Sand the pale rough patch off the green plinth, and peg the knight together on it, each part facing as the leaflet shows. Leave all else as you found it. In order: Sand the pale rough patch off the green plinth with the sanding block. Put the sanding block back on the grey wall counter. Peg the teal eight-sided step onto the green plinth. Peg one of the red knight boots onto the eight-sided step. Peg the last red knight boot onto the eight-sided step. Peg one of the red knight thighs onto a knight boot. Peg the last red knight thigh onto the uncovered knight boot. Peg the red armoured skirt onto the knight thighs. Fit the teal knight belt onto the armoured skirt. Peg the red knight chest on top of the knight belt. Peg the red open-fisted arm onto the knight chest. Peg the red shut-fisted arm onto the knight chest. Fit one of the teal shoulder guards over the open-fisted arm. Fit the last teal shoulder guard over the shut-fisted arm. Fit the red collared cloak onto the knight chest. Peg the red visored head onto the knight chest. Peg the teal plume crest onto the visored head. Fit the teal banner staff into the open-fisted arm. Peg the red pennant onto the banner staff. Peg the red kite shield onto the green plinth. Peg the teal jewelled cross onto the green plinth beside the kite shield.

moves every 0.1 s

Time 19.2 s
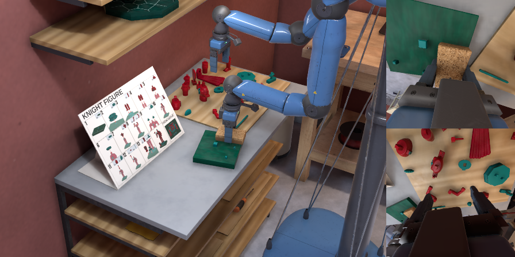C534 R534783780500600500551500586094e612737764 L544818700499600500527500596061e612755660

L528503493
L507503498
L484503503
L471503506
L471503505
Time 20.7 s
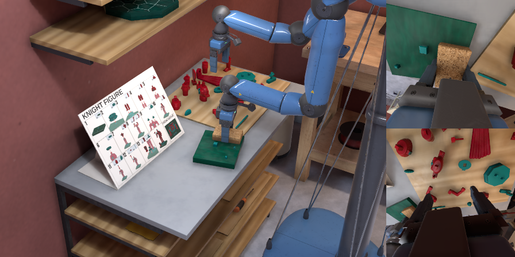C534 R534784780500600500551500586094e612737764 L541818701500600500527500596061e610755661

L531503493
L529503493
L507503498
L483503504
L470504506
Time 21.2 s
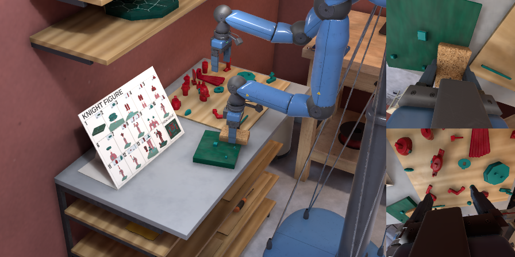C534 R535783779500600500551500586094e612737764 L545818700500600500527500596061e614755659

L471503505
L493503498
L518503491
L530503488
L529503490
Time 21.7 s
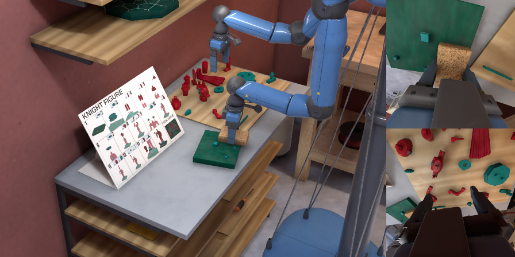C534 R534783780500600500551500586094e612737764 L547818698499600500527500596061e615755658

L507503497
L484503504
L483503505
hold
hold
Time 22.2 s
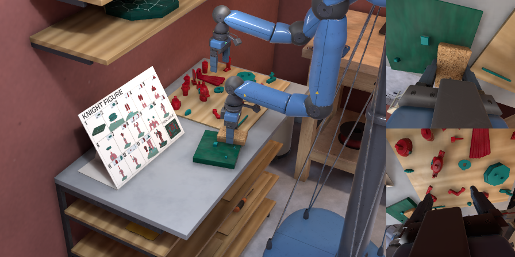C534 R534783780500600500551500586094e612737764 L544818699500600500527500596061e614755659

hold
L501493499
L499484497500498500500
L489482489500492500500
L480486479500486500500
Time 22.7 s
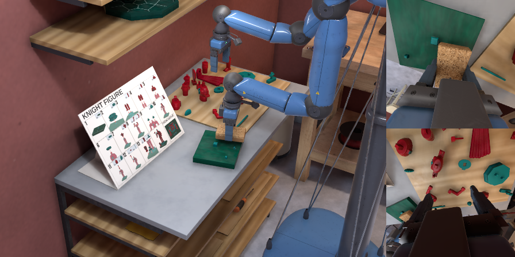C534 R535783780500600500551500586094e612737764 L541812695499600500519500598061e614755659

L477490474500483500500
L476493473499482500500
L476494473499482500500
L476494473500482500500
L477494473500481500500
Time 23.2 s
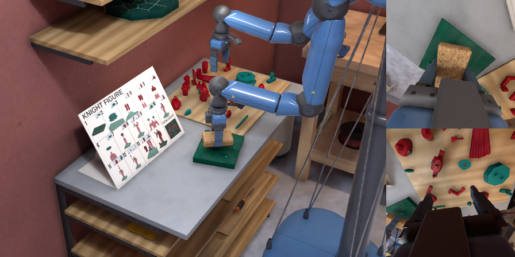C534 R534783779500600500551500586094e612737764 L527809680500600500483500599061e606755662

L477495473499481500500
L476497473499482500500
L476499474500482500500
L476501474500482501500
L477502473499482501500
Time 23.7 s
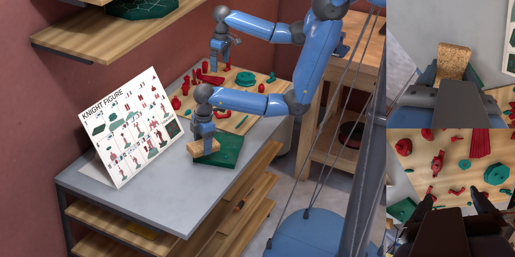C534 R534783780500600500551500586094e612737764 L514808665500600500450500587061e595754662

L477503473499482500500
L476504474500482500500
L477506474500482500500
L477508474500482500500
L477509474500482501500
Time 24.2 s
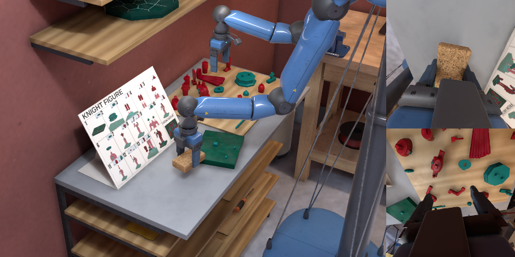C534 R534783780500600500551500586094e612737764 L501812650500600500423500564061e582750658

L477509474499482501500
L477510474499482500500
L477510474500483500500
L479511477500485501500
L483512481500487501500
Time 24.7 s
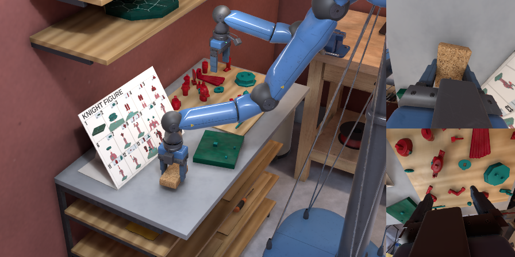C534 R534783779500600500551500586094e612737764 L488818637500600500407500536061e566743652

L490513488500492500500
L496512495499496500500
L500507499
L500501500500500501500
hold
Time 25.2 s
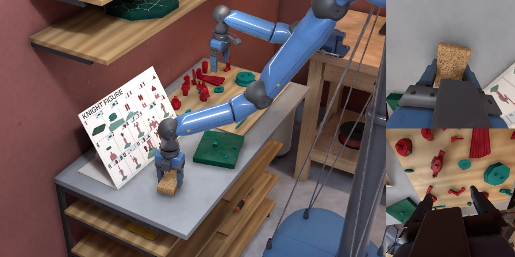C534 R534783780500600500551500586094e612737764 L486823634500600499405500530061e561740650

hold
L501502500
L501505501
L501505501
L500503500500500500517
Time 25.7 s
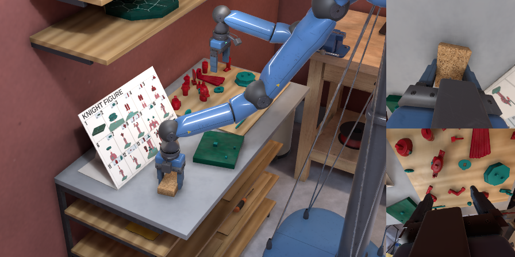C534 R534783779500600500551500586094e612737764 L487825634500600500405500530061e561739650

L500502500
hold
L501500500
hold
hold
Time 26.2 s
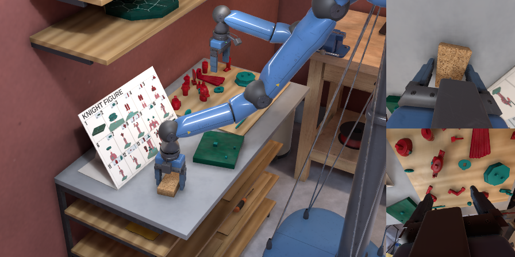C534 R534783780500600500551500586094e612737764 L487825634500600500405500530078e561739650

R501500501500500500497 L500498500
R506503507500503500500 L500487500
R512506514500506500492 L501476503500501499500
R519510523500510500500 L506473519499506498500
R524514530500513500494 L512475537498512497500
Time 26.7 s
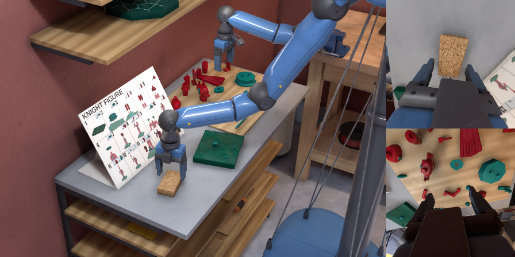C534 R541787787500600500561500579080e616739766 L488815640502600499407502536078e564742652

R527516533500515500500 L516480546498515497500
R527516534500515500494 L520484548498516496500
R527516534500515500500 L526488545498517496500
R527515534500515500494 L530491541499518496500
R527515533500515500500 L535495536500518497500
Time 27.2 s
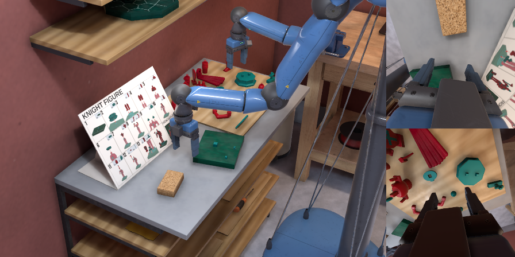C534 R556796806500600499581500559068e627744771 L502808664506600494424509564078e576748662

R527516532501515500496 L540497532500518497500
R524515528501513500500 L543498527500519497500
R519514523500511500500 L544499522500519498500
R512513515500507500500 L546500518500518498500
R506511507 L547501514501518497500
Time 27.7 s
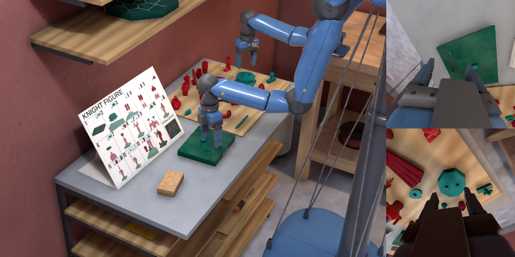C534 R566804819500600499591501541064e633746775 L526807677508599490451512586078e597754664

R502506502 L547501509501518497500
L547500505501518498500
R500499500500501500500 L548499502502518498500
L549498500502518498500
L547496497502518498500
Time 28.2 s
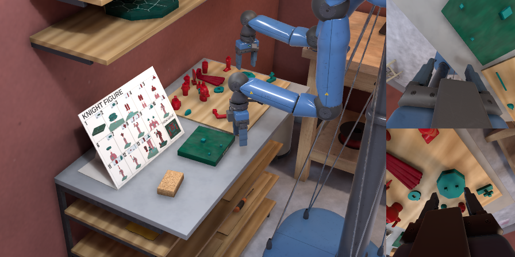C534 R566805819500600499591500541064e633746775 L553806679507599490485511598078e621755657

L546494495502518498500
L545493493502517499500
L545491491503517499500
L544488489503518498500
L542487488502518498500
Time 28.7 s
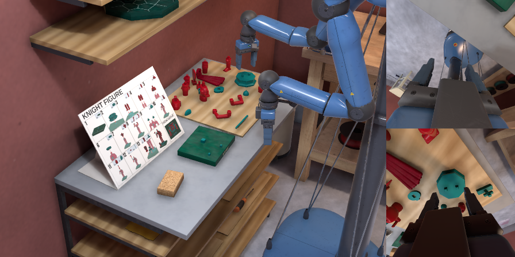C534 R566805819500600499591500541064e633746775 L578801674507600493520506598078e644747645

L541486488503518499500
L539484488503518499500
L535485489502515499500
L529488491502512499500
L521491493502509499500
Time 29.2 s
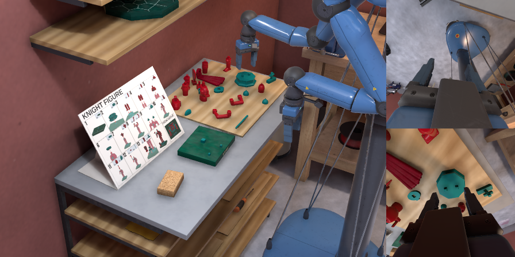C534 R566805819500600499591500541064e633746775 L597793668506600495547501588078e661734631

L513493495501506500500
R500500500 L506497498500503500500
hold
L500500500
hold
hold
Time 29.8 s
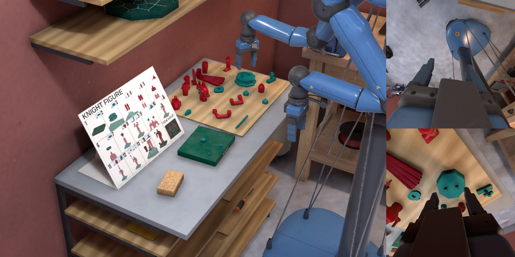C534 R566805819500600499591500541064e633746775 L600792667506600496551501586078e664730627

hold
hold
L501500500
hold
L500500500
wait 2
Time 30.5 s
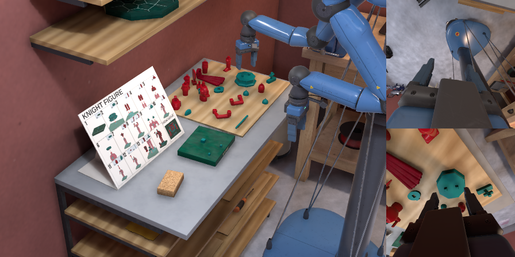C534 R566805819500600499591500541064e633746775 L600792667506600496551501586078e664730627

R501507499501499500500
R502515499
R502519499
R501519500
R500516500
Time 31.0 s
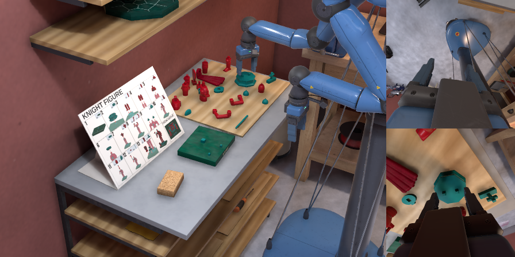C534 R567813819500600500591500541064e633747775 L600792667506600496551501586078e664730627

R500511500
R500506500
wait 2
R500499500500500500460
R500500500500500500460
R500500500500500500460
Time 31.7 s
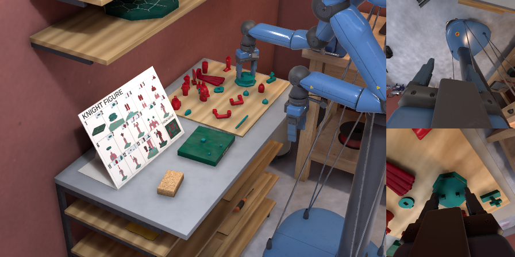C534 R567816819500600500591500541064e633746775 L600792667506600496551501586078e664730627

hold
hold
R500500500500500500460
R500500500500500500490
R500500500500500500490
R500500500500500500490
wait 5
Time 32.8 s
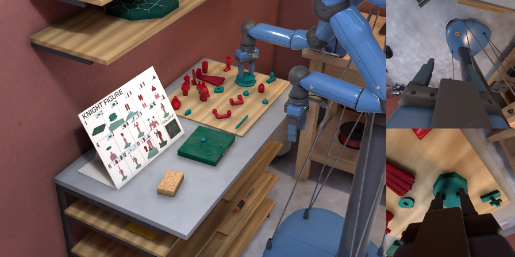C534 R567816819500600500591500541042e633746775 L600792667506600496551501586078e664730627

R500489500
R499478498
R495470487500503500500
R491466476500506500500
R490468473500507500500
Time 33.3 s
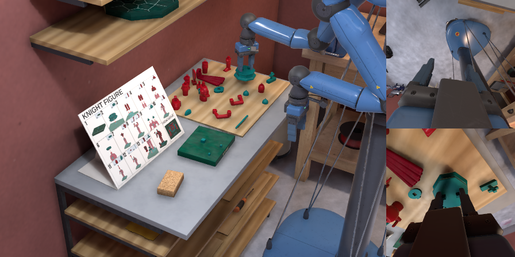C534 R565804813500600501593500537042e634747772 L600792667506600495551501586078e664730627

R491474475500506500500
R493482481500505499500
R496489488
R498494494499501500500
hold
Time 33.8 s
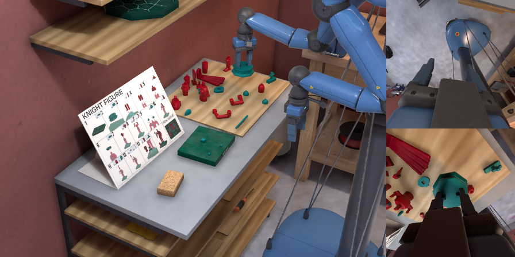C534 R561795804500600501595499530042e633747769 L600792667506600496551501586078e664730627

hold
hold
hold
B499499505
B497498515
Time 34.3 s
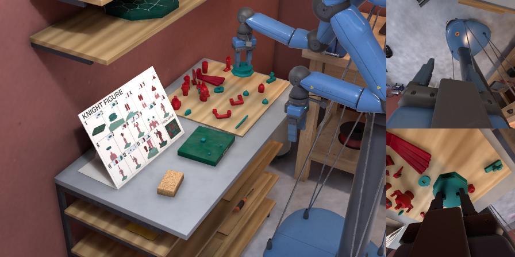C534 R560795803500600500595500531042e632747769 L601792667506600496550501587078e664730627

B496497526
B495496535
B494494544
B492493552
B491492560
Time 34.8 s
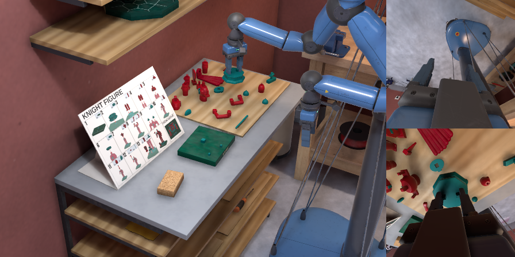C534 R549795787500600500589500546042e626747766 L611792659507600497535501594078e679730630

B490491566
B490490570
B490489574
B489489576
B489490577
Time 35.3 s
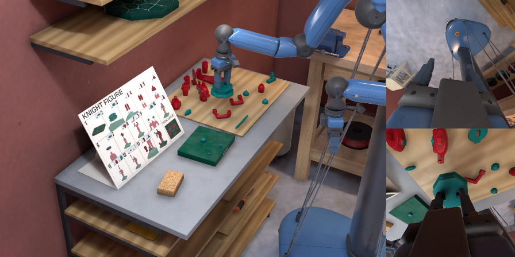C534 R536795756500600500572500569042e616747758 L631792651507600499507501600078e704730641

B489490576
B490490574
B490490571
B490491566
B491492559
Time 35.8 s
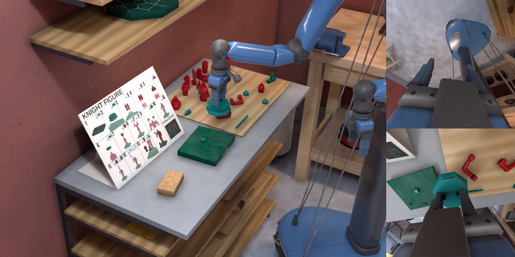C534 R532795723500600500550500586042e608747746 L652792648507600501480501598078e725730659

B493493552
B494494545
B495495536
B496497525
B498498515
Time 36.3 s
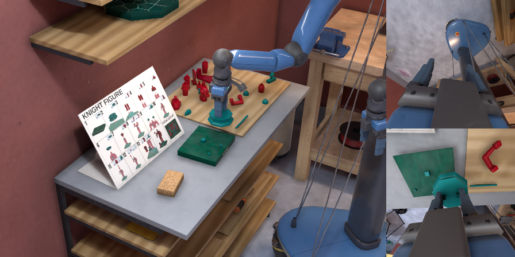C534 R533795706500600500538500593042e605747739 L663792649507600502466501594078e735730672

hold
hold
R498500499 B500500500
R493503495500501500500
R486506490500502500500
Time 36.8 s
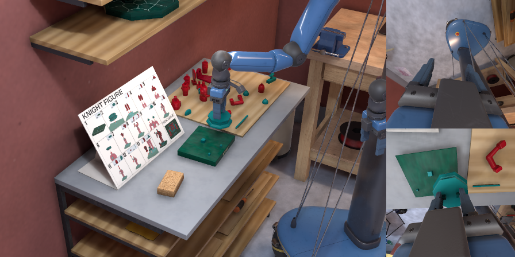C534 R531796704500600500538500592042e603747738 L663792649507600502465501594078e735730673

R476511484500503500500
R469515480500504501500
R470516481500504501500
R476515484499503500500
R485513490
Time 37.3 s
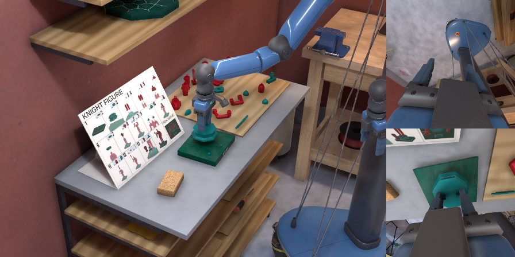C534 R516804695501600500544500590042e589737730 L663792649507600502465501594078e735730673

R494511496
R499506500500500501500
R500501500
hold
hold
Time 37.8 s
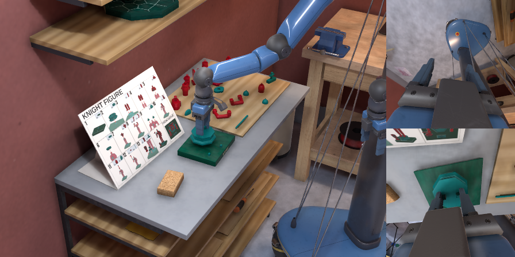C534 R516807694500600500544500590042e586735729 L663792649507600502465501594078e735730673

R502501500
R503503500500501500500
R502504500
R501504500
R501503500
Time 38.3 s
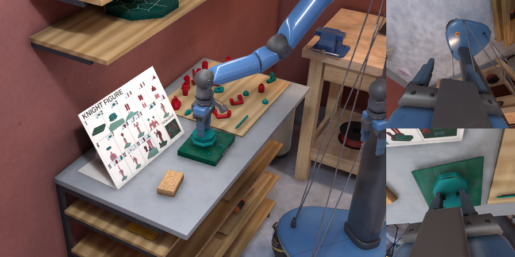C534 R516809694499600500544500590042e587735729 L663792649507600502465501594078e735730673

R500503500
hold
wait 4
R501499500
hold
R501499500
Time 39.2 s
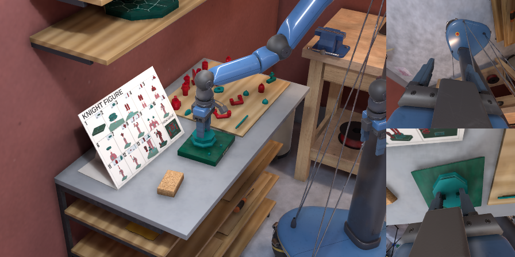C534 R516810694499600500544500590042e587735729 L663792649507600502465501594078e735730673

hold
hold
R501503500
R501506500500500500513
R501504500
hold
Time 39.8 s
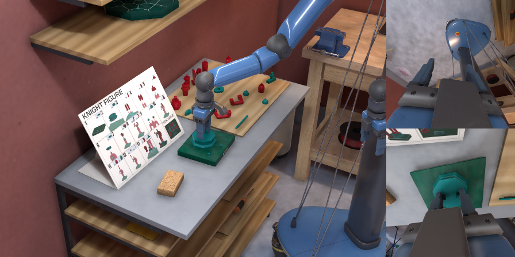C534 R516812694499600500544500590047e587735729 L663792649507600502465501594078e735730673

hold
R500498501
R499491503
R499485507500499500496
R497484523500498501500
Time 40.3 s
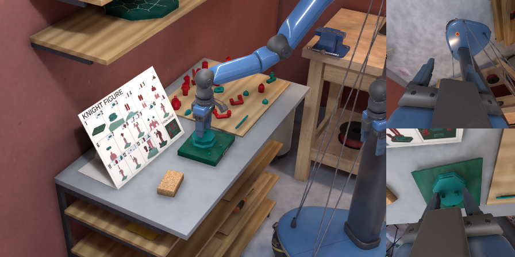C534 R516808696499600500544500590055e588736730 L663792649507600502465501594078e735730673

R496487539501497502492
R495488547501496502500
R494488549501496502495
R493489549501496503500
R493489548501496503496
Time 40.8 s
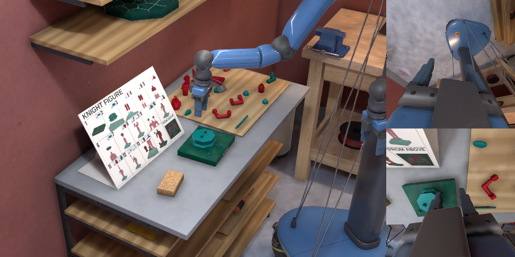C534 R513801721494600501537501593043e593742742 L663792649507600502465501594078e735730673

R493489548501496502500
R493490548502496502497
R494492548502497502500
R494493549501497503500
R493494549501496503500
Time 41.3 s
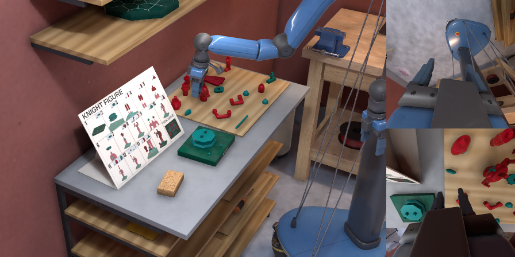C534 R510796748490599502531501595036e595744752 L663792649507600502465501594078e735730673

R493495549501496502496
R493496549501496502500
R493498549501496503500
R494499549502496503500
R494500549502496503500
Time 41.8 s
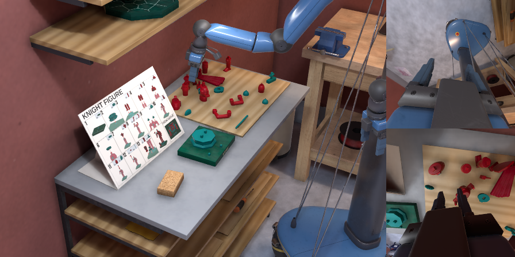C534 R506794776485599503523501597032e594743762 L663792649507600502465501594078e735730673

R493500549501496502500
R493500548501497502497
R494501543501497503500
R495502535501497502500
R496505523
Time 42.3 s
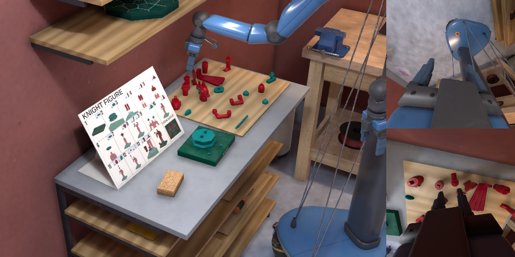C534 R502795800480598503516501599032e589739772 L663792649507600502465501594078e735730673

R497507511
R499505504500500501500
R500501501
hold
hold
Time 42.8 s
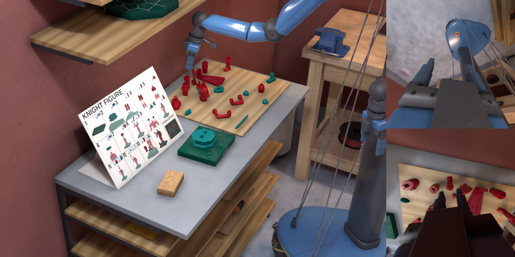C534 R502797803479598503516501599029e588738773 L663792649507600502465501594078e735730673

hold
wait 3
R499500499
hold
hold
hold
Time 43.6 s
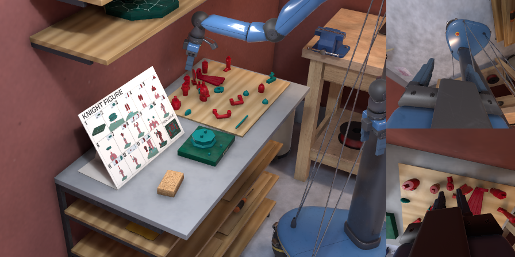C534 R501797803479598503516501599029e588738773 L663792649507600502465501594078e735730673

R499507500501499500500
R498515499
R497519499
R496519500
R496516500
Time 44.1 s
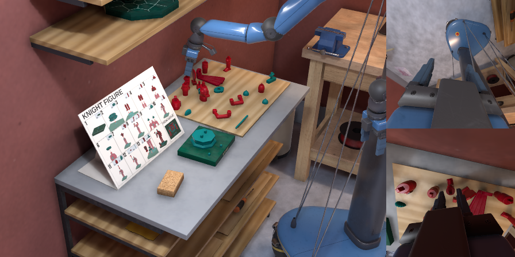C534 R500805803480598503515500599029e586736774 L663792649507600502465501594078e735730673

R497511500
R499505500
R501501500
hold
R500500500500500500471
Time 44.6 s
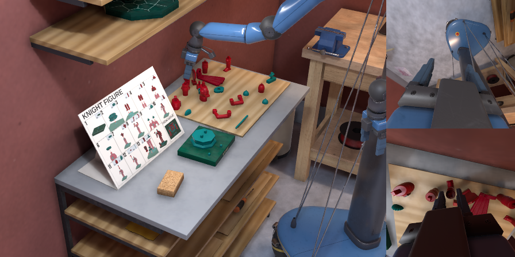C534 R499808803479598503515500599029e585736774 L663792649507600502465501594078e735730673

R500500500
hold
hold
hold
hold
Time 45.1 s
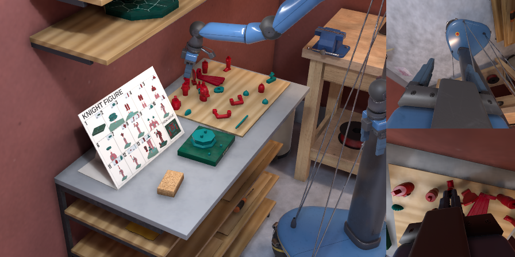C534 R499808803479598503515500599008e585735774 L663792649507600502465501594078e735730673

hold
hold
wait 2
R500489500
R500478500500499500500
R500471499500493499500
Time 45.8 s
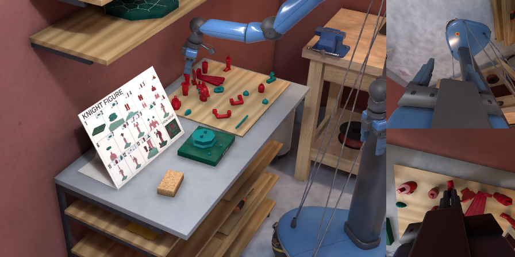C534 R499802803479598503512500599008e586736774 L663792649507600502465501594078e735730673

R500467499500486499500
R500466499500482500500
R500470498500482500500
R500475495500482500500
R501480490500481500500
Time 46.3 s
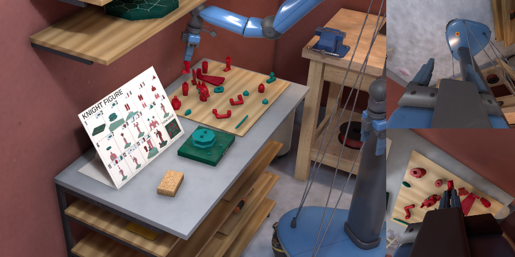C534 R499786801480598496479499598008e586736775 L663792649507600502465501594078e735730673

R502485485500482500500
R502489481500482500500
R503492478499482500500
R503494476499482500500
R503496474500481500500
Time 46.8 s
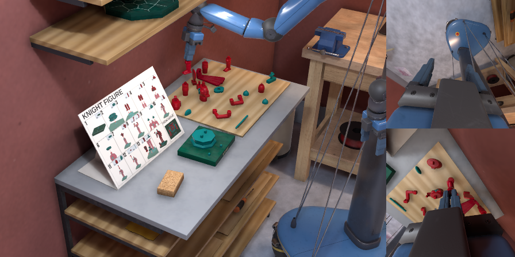C534 R501781789482598489446499584008e586737772 L663792649507600502465501594078e735730673

R503498473500481500500
R504500471500482500500
R505502470500482499500
R504502469500482499500
R504501470500482500500
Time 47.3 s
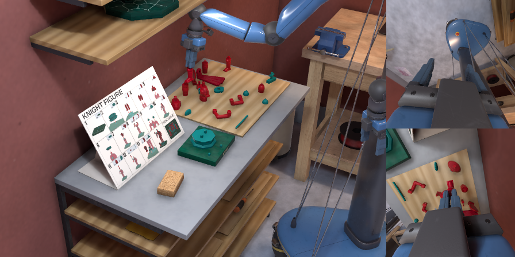C534 R503781773488598484420500560008e587738766 L663792649507600502465501594078e735730673

R504502470499482500500
R504503469499482500500
R505502469500482500500
R505502470500482500500
R504502470500482500500
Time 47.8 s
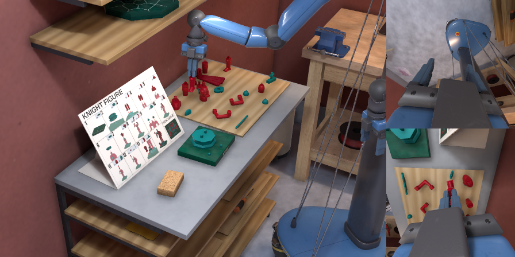C534 R505782756494598480404500528008e587739760 L663792649507600502465501594078e735730673

R504502470500482500500
R504502470499481500500
R505502470499482500500
R505502470500482500500
R505502470500482500500
